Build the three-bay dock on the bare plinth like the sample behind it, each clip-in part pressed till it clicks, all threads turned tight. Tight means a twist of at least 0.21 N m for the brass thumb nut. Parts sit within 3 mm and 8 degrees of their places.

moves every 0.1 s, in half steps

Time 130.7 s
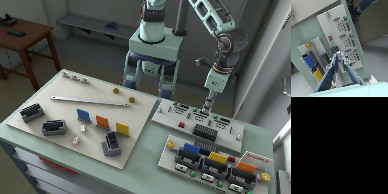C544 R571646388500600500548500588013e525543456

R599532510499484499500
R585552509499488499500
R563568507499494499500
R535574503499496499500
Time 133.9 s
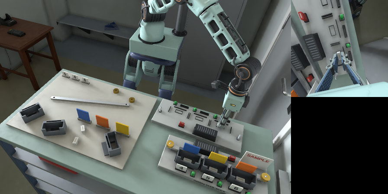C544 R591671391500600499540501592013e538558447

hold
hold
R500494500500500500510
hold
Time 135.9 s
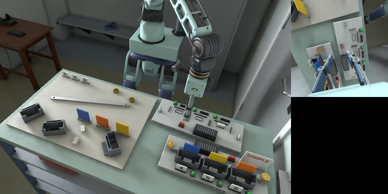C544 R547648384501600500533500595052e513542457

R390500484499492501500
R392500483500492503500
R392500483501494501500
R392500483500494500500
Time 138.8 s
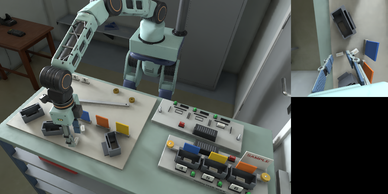C544 R441670367500600499510501599052e468576448

R499522501
R500518500
R500512500
hold
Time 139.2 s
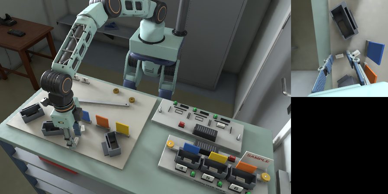C544 R441674367500600499510501600052e467578447

hold
hold
R500500500500500500460
R500500500501500499460
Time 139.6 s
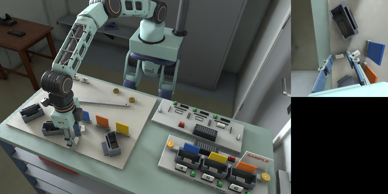C544 R441674367500600499510501600047e467578448

R500500500501500499460
R501500499500500500460
R501500499500500500470
hold
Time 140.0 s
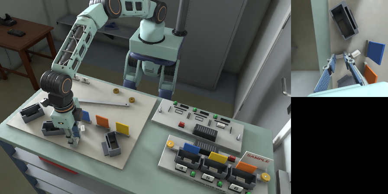C544 R441674367501600499510501600029e467579447

hold
hold
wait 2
R500484500
R501464501
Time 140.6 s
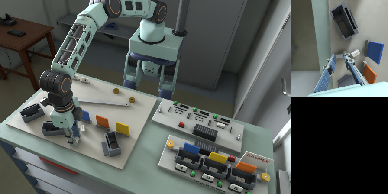C544 R441672367501600499510501600029e467578447

R508438503
R521420505500496500500e508452520
R550420513500490500500e516434526
R576436520500486500500e526426531
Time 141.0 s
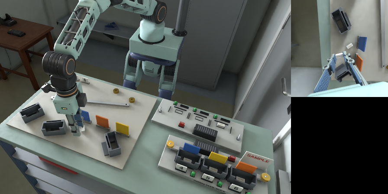C544 R448656369500600498505502600029e469567451

R595456524501480501500e530430530
R604474527503476500500e533438527
R605488528501474499500
R606494527500470497500
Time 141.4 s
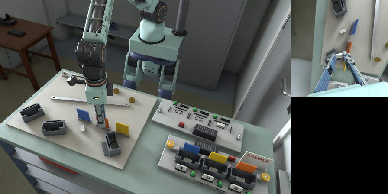C544 R471651375500600498487501599029e477553458

R606498527501468499500
R606500527501466499500
R608500528501464499500
R609498527500462500500
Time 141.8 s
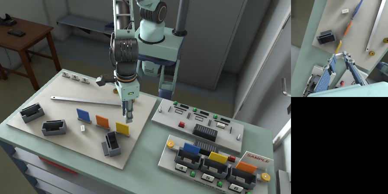C544 R494651381500600499461501592029e484546461

R608500528500462500500
R606500527501462499500
R606500527501464499500
R608500526501464499500
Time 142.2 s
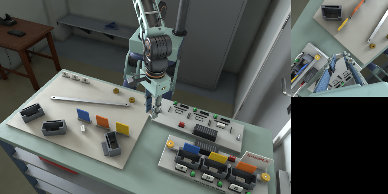C544 R517651387500600499437501578029e491542462

R608500526499464499500
R606500527499464499500
R605500528500466500500
R608502526501468499500
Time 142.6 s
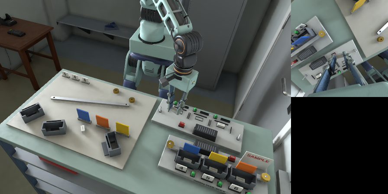C544 R541651393500600499419501559029e499540460

R608510526501472499500
R606516527500474500500
R597530525500478500500
R585542522500484500500
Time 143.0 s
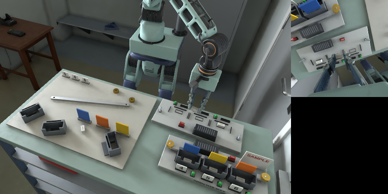C544 R563656398500600499410500543029e508543455

R559552514499490499500
R536554510499494499500
R515544505
R504530502
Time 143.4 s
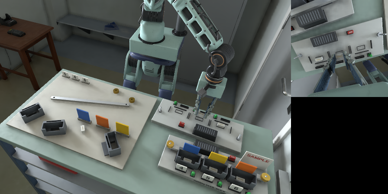C544 R570666400500600499408501540029e514548450

R500516500
hold
hold
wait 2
R499504499501500499500
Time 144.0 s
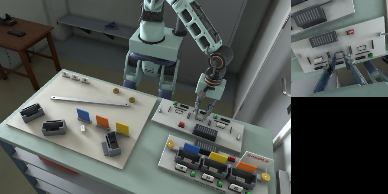C544 R570668400500600499408501540029e514549449

R499508499
R499512501
R499512501
R500512500500498500500
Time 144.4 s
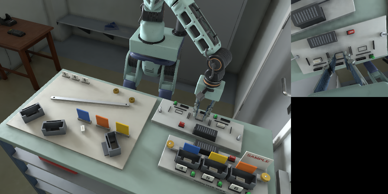C544 R569670400501600499408501540029e514550448

R500510500
R500506500
hold
hold
R500510500
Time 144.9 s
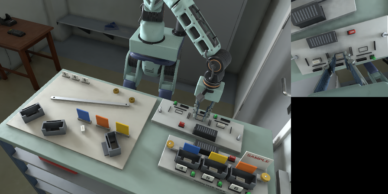C544 R569671400501600500408501539029e514551448

R500516500
R500522500
R500528500
hold
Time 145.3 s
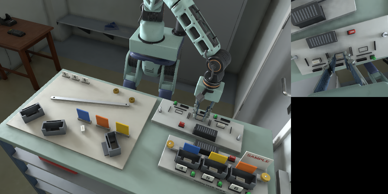C544 R569671400501600499408501539029e514551448

hold
R500516500
R500508500
R500500500
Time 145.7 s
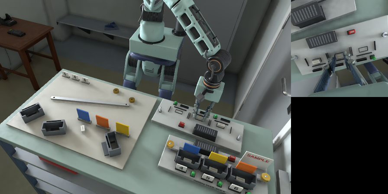C544 R569671400501600499408501539029e514551448

R500494500
hold
hold
R500500500
hold
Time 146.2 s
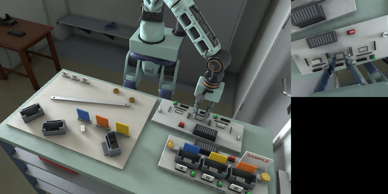C544 R569671400501600500408501539029e514551448

hold
hold
R499500501500500500510
hold
hold
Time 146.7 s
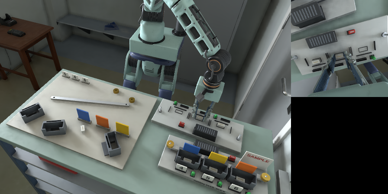C544 R569671400501600500408501539039e514551448

R500500500
R500494500
R501476499
R494454497500502500500
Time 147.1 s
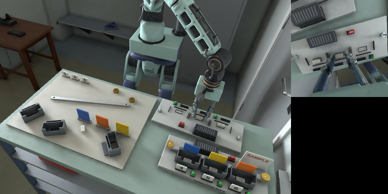C544 R569669400501600500408501539039e514550449

R480434496500506500500
R455426493500516500497
R424436488501530501500
R400454486501544501500
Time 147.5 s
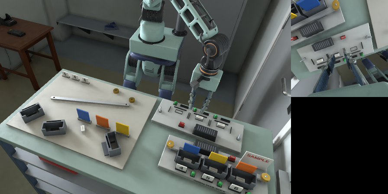C544 R560654398501600499413501550036e508542457

R385474484503554500500
R385486484501560499500
R387494484500564500500
R394498486501566501500
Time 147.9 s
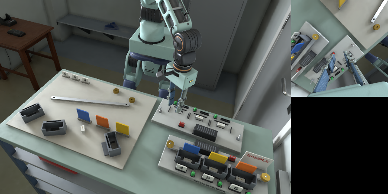C544 R535650395501600499443501582036e500537464

R399500485501568501500
R399502485501568501500
R403502486500566503500
R407500488499566501500
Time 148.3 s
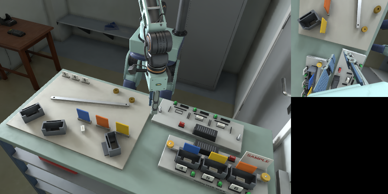C544 R513651392501600500490500600036e496537466

R406500486500566500500
R403500486500566500500
R404502485501566501500
R403500486500568503500
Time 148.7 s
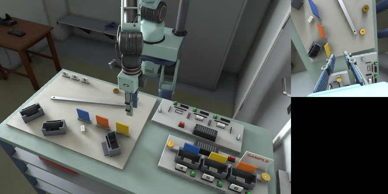C544 R493651389501600500539500592036e491538466

R397500486500568503500
R393500484499566501500
R389502483500564500500
R385504484500562500500
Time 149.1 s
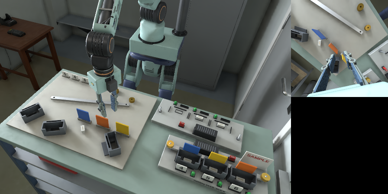C544 R470651385501600499579500562036e486543463

R383510483499556501500
R392522483499546501500
R418544488500532503500
R451562494500518503500
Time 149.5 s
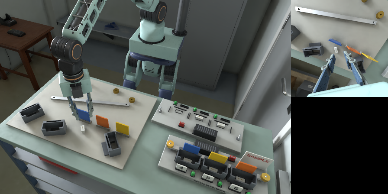C544 R447656382501600499595500531036e478552458

R480566496
R494558500
R501542499
R503526500
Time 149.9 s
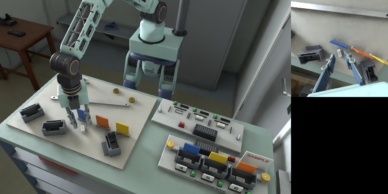C544 R444668381500600499596500528036e475558454

hold
R500502500
hold
hold
hold
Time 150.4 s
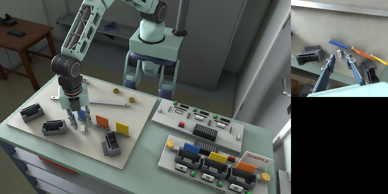C544 R445669381500600499596501528036e475559454

R500506500
R499512501
R499518501
R500520500
